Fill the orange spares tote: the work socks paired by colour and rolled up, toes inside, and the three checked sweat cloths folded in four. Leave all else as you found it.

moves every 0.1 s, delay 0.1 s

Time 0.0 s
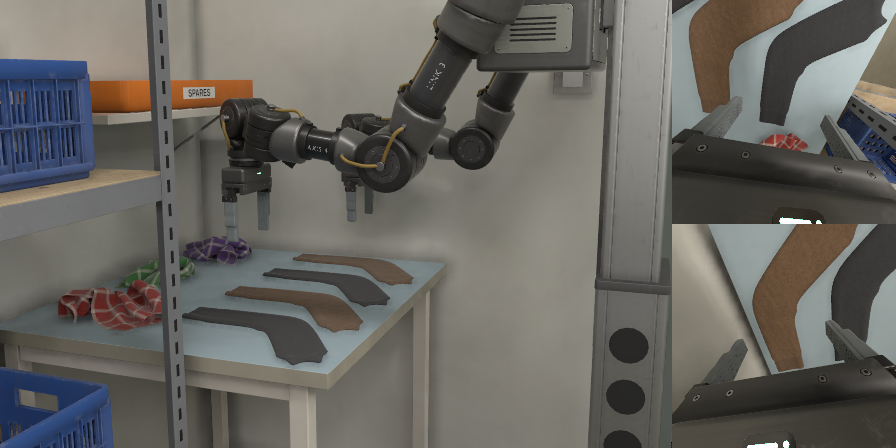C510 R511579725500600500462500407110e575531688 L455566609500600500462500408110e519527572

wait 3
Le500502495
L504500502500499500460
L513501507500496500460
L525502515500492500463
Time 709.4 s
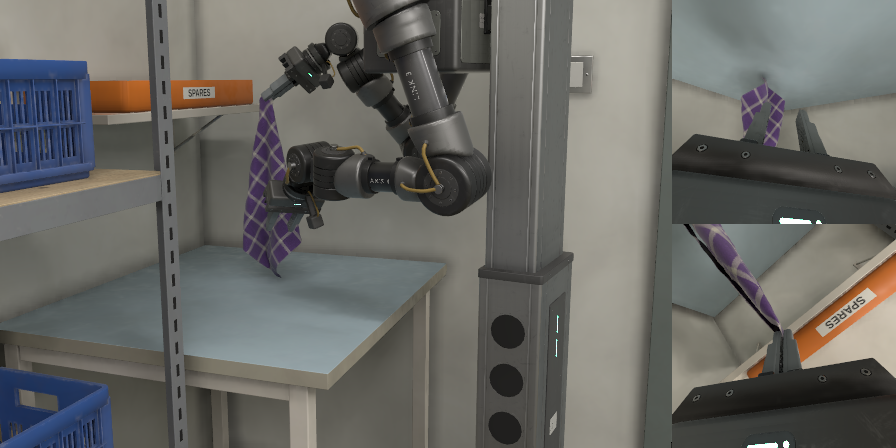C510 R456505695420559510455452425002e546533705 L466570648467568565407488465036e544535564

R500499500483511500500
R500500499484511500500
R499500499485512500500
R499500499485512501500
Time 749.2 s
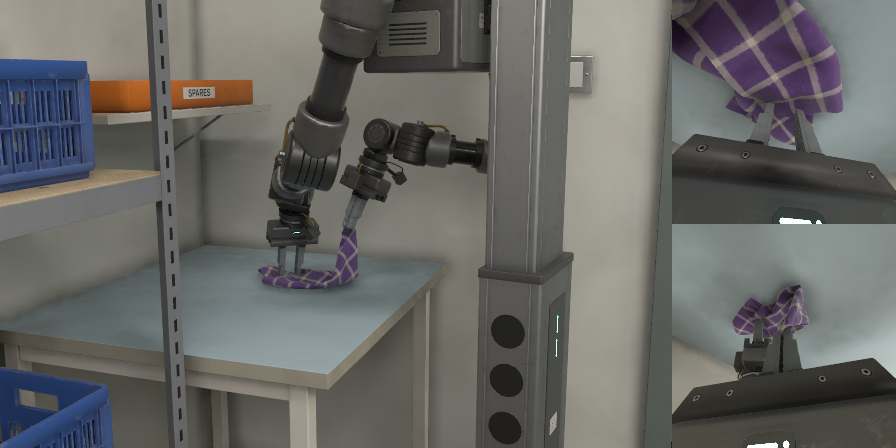C510 R502577683462593498564524427002e596539672 L469606690490596525406499466028e484530604

L500505501497500499500
L500505501498500499500
L500504500
L500502500499500500500
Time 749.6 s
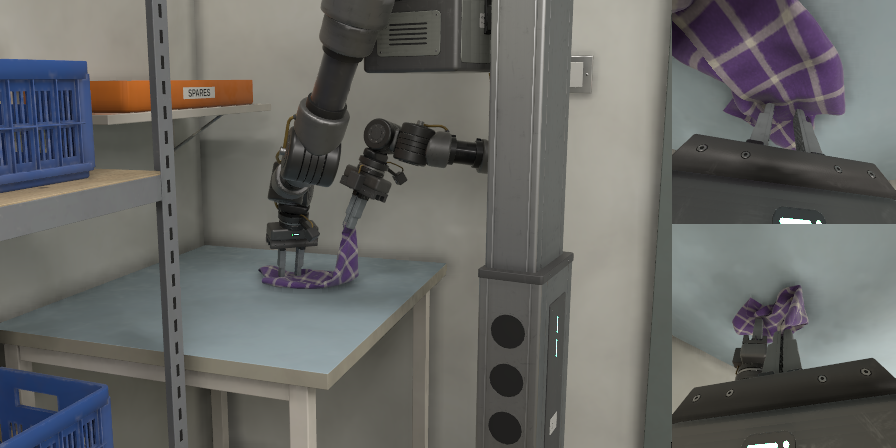C510 R502577683462593498564524427002e596539672 L468608691491597522406499466028e484529607

L500502499
hold
hold
hold
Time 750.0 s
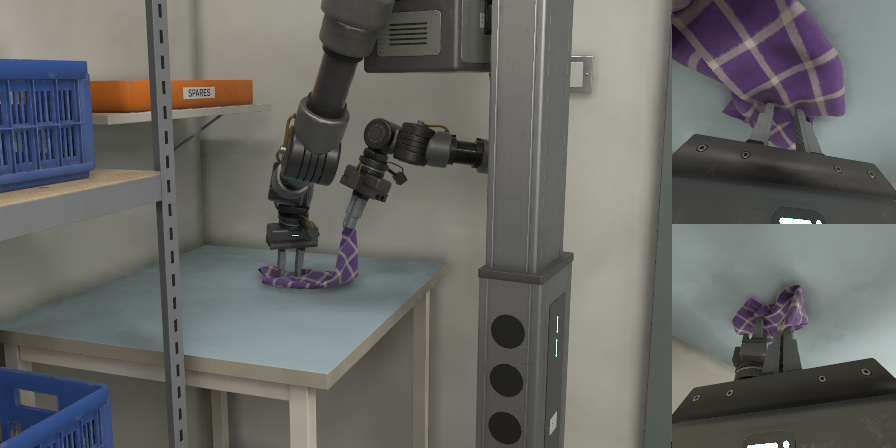C510 R502577683462593498564524427002e596539672 L468608691491597521406499466028e484529608

L500501499500500499497
hold
hold
L500502500500500500497
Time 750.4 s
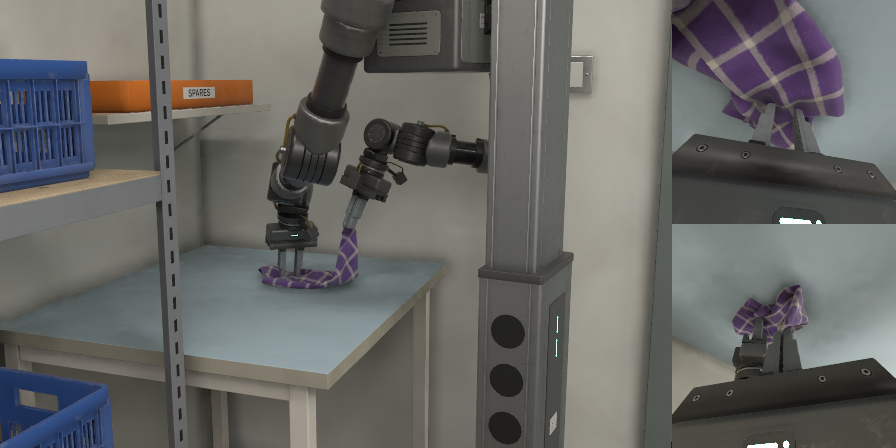C510 R502577683462593498564524427002e596539672 L468608691492597521406499466025e484529608

hold
L501501500500500500497
hold
L500502500500500500497
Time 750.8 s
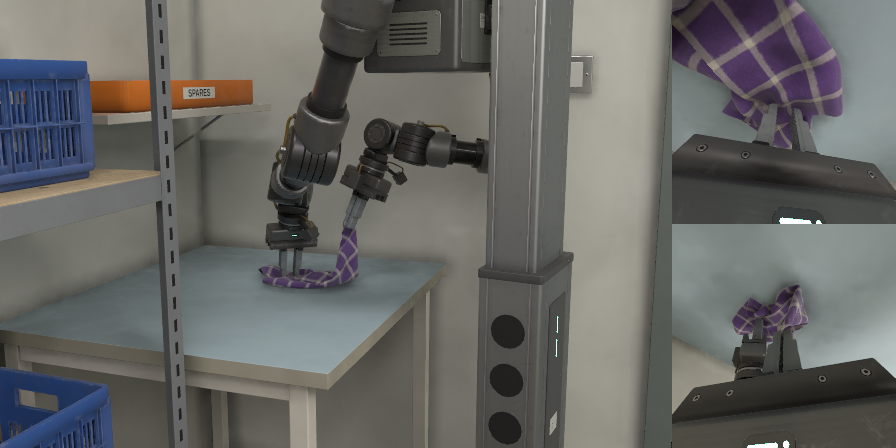C510 R502577683462593498564524427002e596539672 L468608691491597521406499466020e484529608

hold
L500502499500500500497
hold
L501502500500500499497
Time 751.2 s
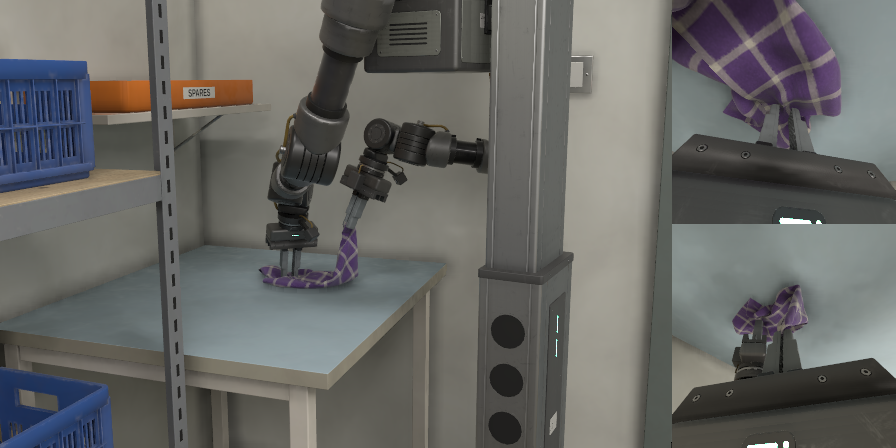C510 R502577683462593498564524427002e596539672 L468608691491597521406499466015e484529608

hold
L501502500500500500497
hold
L500502499500500500497
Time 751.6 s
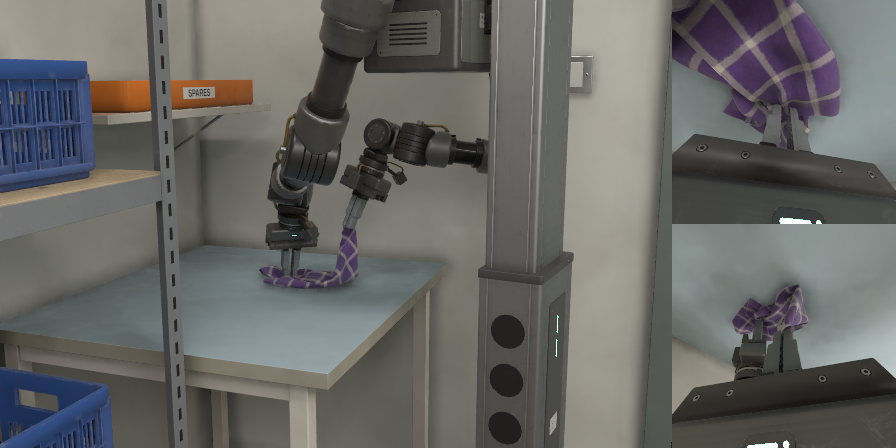C510 R502577683462593498564524427002e596539672 L468608691491597521406499466009e484529608

hold
L500502499500500499497
hold
hold
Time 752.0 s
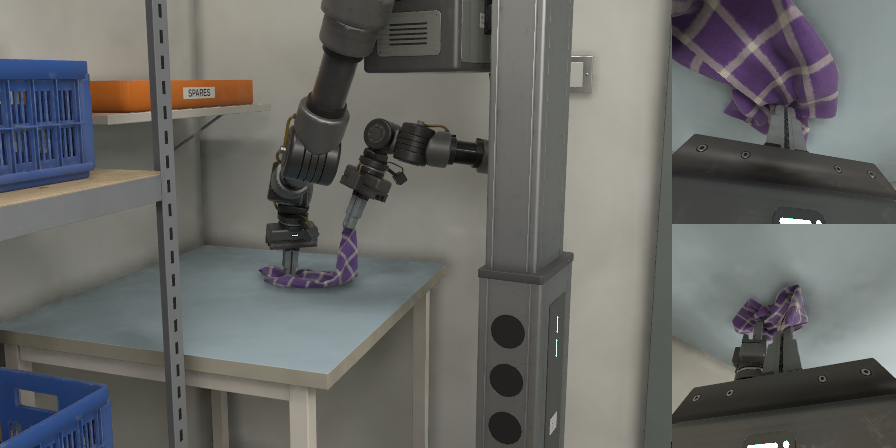C510 R502577683462593498564524427002e596539672 L468608691492597521406499466003e484529608

hold
hold
L500500499
L500498499
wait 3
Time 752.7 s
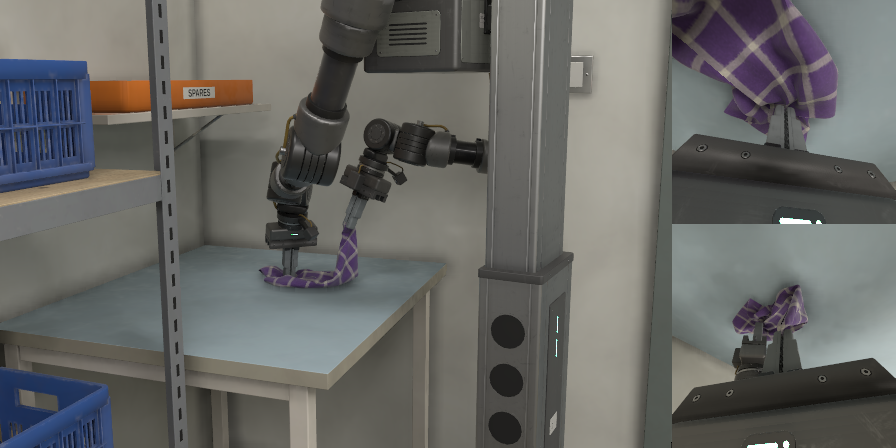C510 R502577683462593498564524427002e596539673 L468607691492597521406499466003e484529607

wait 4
L500497499
L500494498501499501500
L500490497
L499487495501498501500
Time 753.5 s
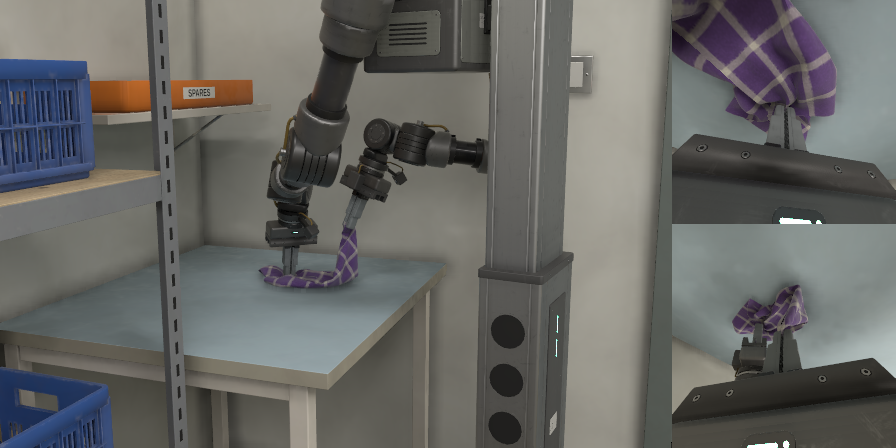C510 R502577683462593498564524427002e596539672 L468606690491597522406499466002e485529606

L499485495502498501500
L499485495502498501500
L498486493502498500500
L497486492502497500500
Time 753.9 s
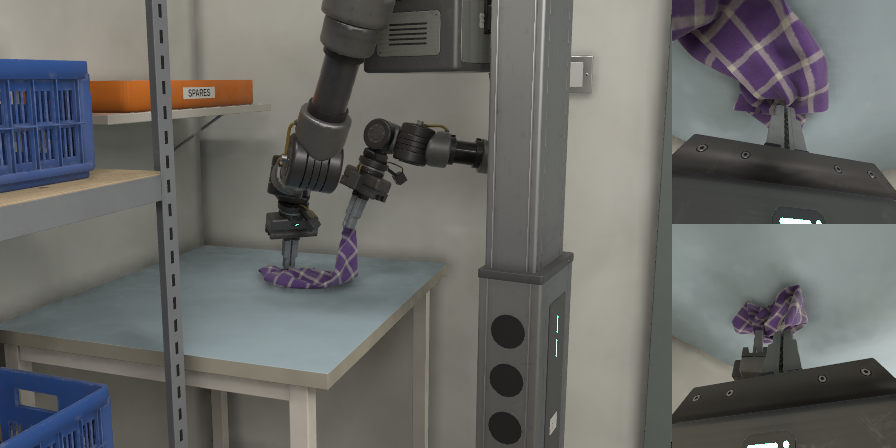C510 R502577683462593498564524427002e596539672 L468600688490597524407499464002e485532602

L497488491502497501500e499505487
L497488491502497501500e498504487
L496488490502497501500
L497488491502497500500
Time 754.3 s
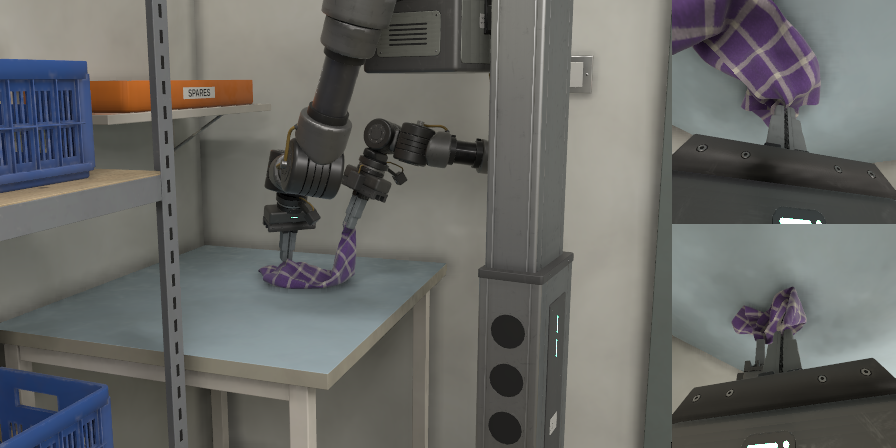C510 R502577683462593498564524427002e596539673 L467594684488596526409499459002e486534595

L497491492
L498492494501498501500
L499495496
hold
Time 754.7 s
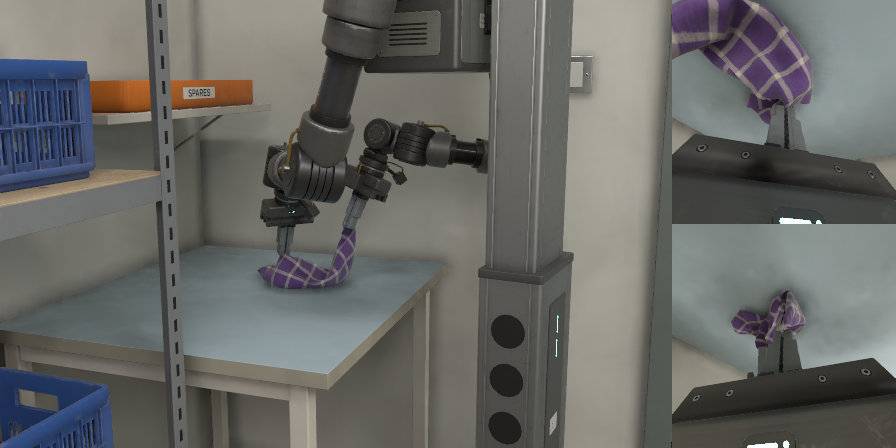C510 R502577683462593498564524427002e596539673 L466591682486595527410499457002e486535592

L500499499
hold
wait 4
R496496502500502500500 L498495496501499501500
R492492504499503501500 L496489491503498502500
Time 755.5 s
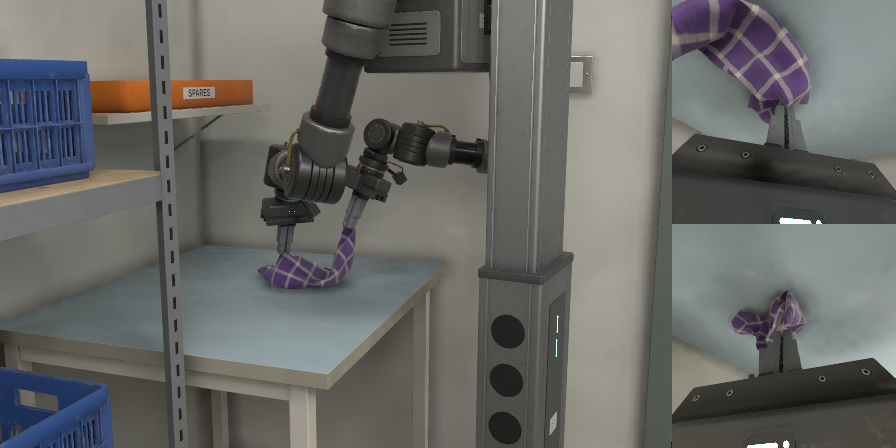C510 R502577683462593498563524427002e596539675 L466591681486595527410499457002e487535591

R487486507498504502500 L494482485505496504500
R483481507497505502500 L492477481506496505500
R481479508498506502500e480503532 L491474477506495506500
R480479510498506502500e478503530 L490473478506495506500
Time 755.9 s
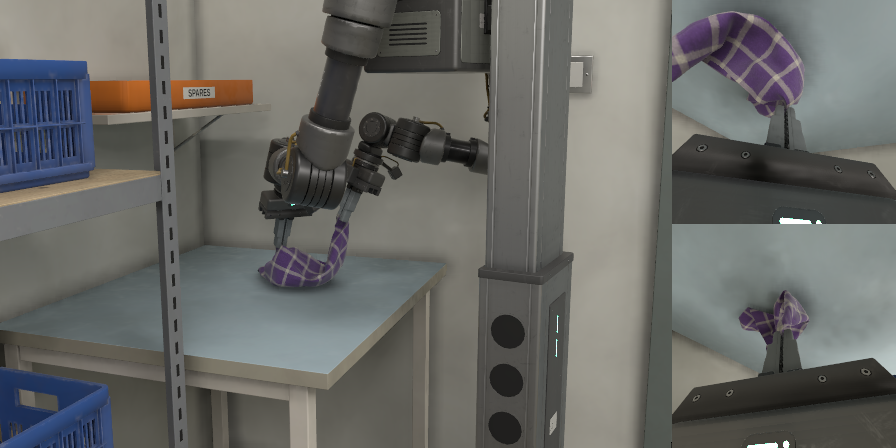C510 R497571685460592498558524422002e590540682 L463584675479592533412497452002e486537580

R480479511497506502500e478502520 L491473480506495506500
R480479510497507502500e478501514 L491474479506495505500
R479479508498507503500 L489475478505494504500
R478480506498508504500 L487475477505493503500
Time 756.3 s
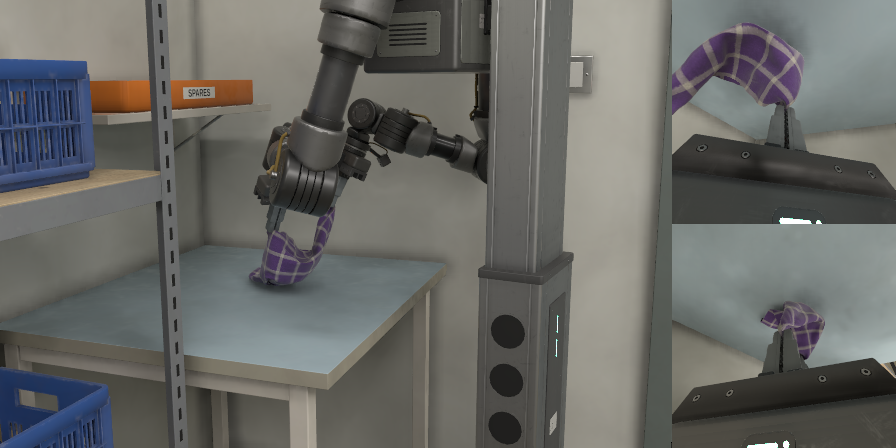C510 R489563690457590499550522417002e581541689 L460573667470587538416495446002e481536569

R476480506497509505500 L485476477504492503500
R475481506497509506500 L484476478503492502500
R474481506497509506500 L483476479503491501500
R475481505498509506500 L484477479503491501500
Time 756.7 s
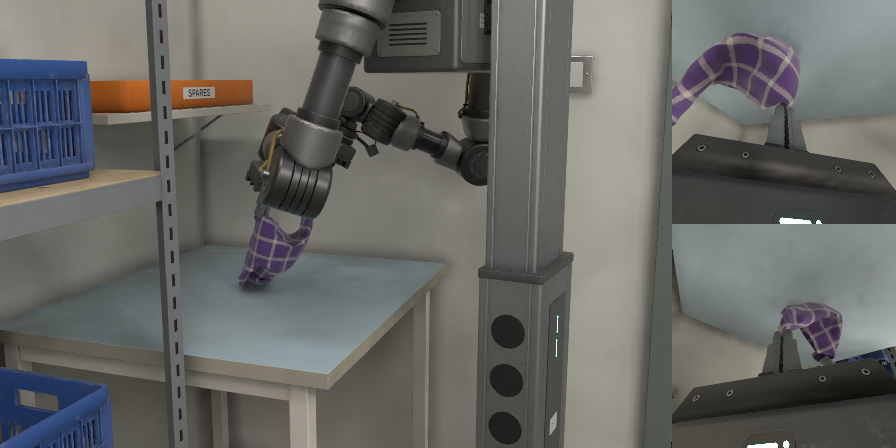C510 R481556691452588501540523411002e575541691 L455565659464585539421495438002e480536563

R475480505498510506500 L484476478503491502500
R475480504498509506500 L483476477502492502500
R475481504497509506500 L483476478503491501500
R476481503496509505500 L483476479504491501500
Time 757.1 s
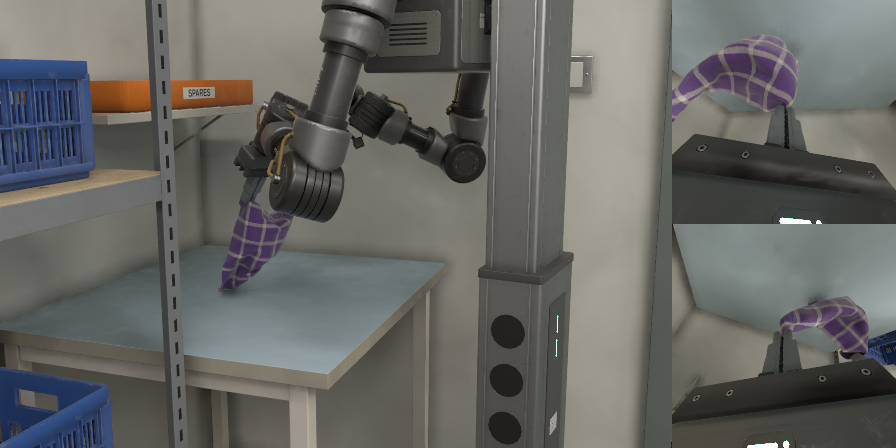C510 R470548694445583505525522406002e564539698 L448554649458582538430497429002e487537558

R477481503496510505500 L483475481505491501500
R477481501496510504500 L482474482505492501500
R476482501495510504500 L481473482505492500500
R477482501495509504500 L482474483505492500500
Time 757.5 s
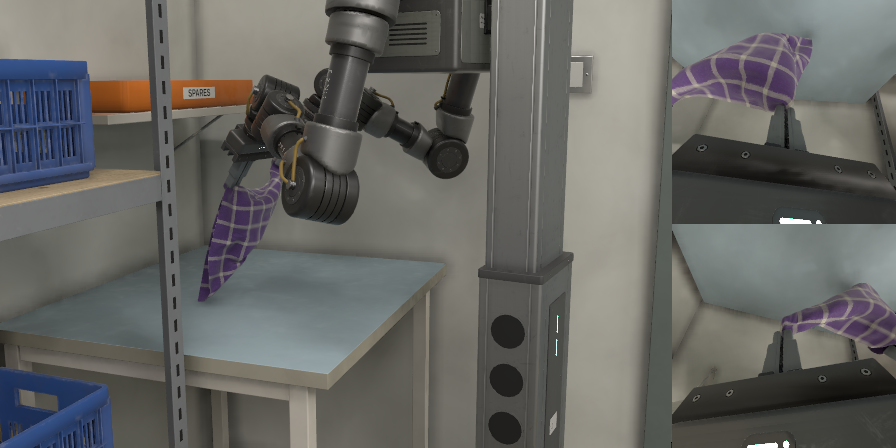C510 R461540694441580508511518402002e554536703 L441544642453579538438502421002e493539559

R477482500495509505500 L482474483505492500500
R478482500496509505500 L482475483505492501500
R481485500496508504500 L485479485505493501500
R486488501497506503500 L488484489504494501500
